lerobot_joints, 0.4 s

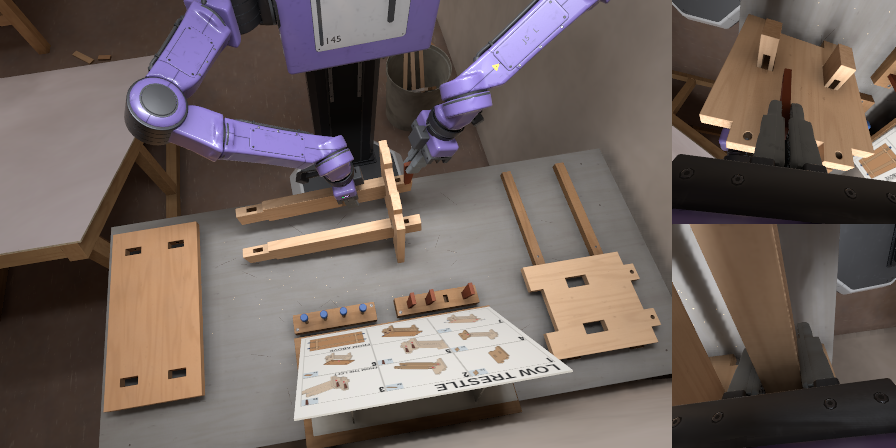R joints 97 37 54 122 -88 -57 13, 361 -75 95, 1 20 -98, -100 2 0, 28. L joints 135 32 43 125 -45 -44 -12, 394 54 255, 2 -33 -94, 100 5 0, 8. Torso joints 766. Base. Camera 819 -171 1031, -39 4 -92, 20 98 -4
{"right_j1.pos": 97.1, "right_j2.pos": 36.6, "right_j3.pos": 53.5, "right_j4.pos": 122.1, "right_j5.pos": -88.0, "right_j6.pos": -56.7, "right_j7.pos": 13.5, "right_grip.pos": 30, "left_j1.pos": 135.3, "left_j2.pos": 31.5, "left_j3.pos": 43.3, "left_j4.pos": 125.1, "left_j5.pos": -44.7, "left_j6.pos": -44.1, "left_j7.pos": -11.8, "left_grip.pos": 8, "t1.pos": 765.5, "forward.pos": 0.0, "left.pos": 0.0, "turn_left.pos": 0.0}

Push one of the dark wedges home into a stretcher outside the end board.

{"right_j1.pos": 97.4, "right_j2.pos": 36.3, "right_j3.pos": 53.5, "right_j4.pos": 122.3, "right_j5.pos": -87.8, "right_j6.pos": -57.2, "right_j7.pos": 14.0, "right_grip.pos": 0, "left_j1.pos": 132.4, "left_j2.pos": 29.7, "left_j3.pos": 44.3, "left_j4.pos": 128.1, "left_j5.pos": -49.3, "left_j6.pos": -40.3, "left_j7.pos": -13.9, "left_grip.pos": 0, "t1.pos": 766.7, "forward.pos": -0.2, "left.pos": 0.0, "turn_left.pos": 0.0}
